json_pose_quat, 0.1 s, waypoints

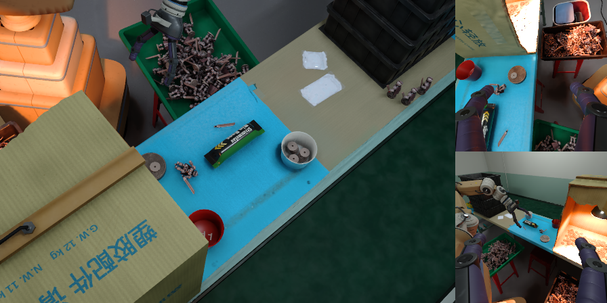R 274 17 1247, 17 94 -29, 98 -19 -5, 126, tips 0 -74 146, 0 74 147. L 307 474 992, 61 -30 -73, -61 -77 -20, 113, tips 0 66 147, 0 -64 148. Camera 1020 641 2043, -43 4 -90, -8 99 8
{"right": {"position": [0.274, 0.017, 1.247], "rotation": [0.394, -0.630, -0.500, -0.445], "gripper": 0.126, "thumb": [0.000, -0.074, 0.146], "index": [0.000, 0.074, 0.147]}, "left": {"position": [0.307, 0.474, 0.992], "rotation": [0.028, 0.867, -0.339, 0.364], "gripper": 0.113, "thumb": [0.000, 0.066, 0.147], "index": [0.000, -0.064, 0.148]}}

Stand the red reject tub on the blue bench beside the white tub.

{"right": {"position": [0.274, 0.017, 1.248], "rotation": [0.394, -0.629, -0.500, -0.446]}, "left": {"position": [0.334, 0.492, 0.991], "rotation": [0.034, 0.868, -0.335, 0.365], "thumb": [0.000, 0.070, 0.146], "index": [0.000, -0.066, 0.147]}}
